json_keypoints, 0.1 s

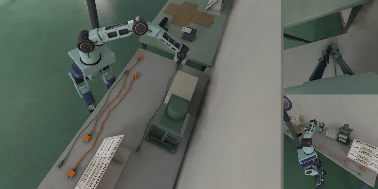R 383 620 25, -18 38 -91, 90 43 -1, 13. Base. Camera 898 -310 1071, -38 38 -84, 64 77 6
{"arm": {"points": [404.7, 574.2, 133.6, 367.7, 613.0, 24.9, 397.4, 626.9, 24.8]}, "base": [0.0, 0.0, 0.000]}

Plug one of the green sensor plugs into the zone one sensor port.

{"arm": {"points": [403.9, 573.9, 137.1, 373.5, 615.8, 28.4, 391.7, 624.0, 28.3]}, "base": [-0.1, -0.1, 0.000]}
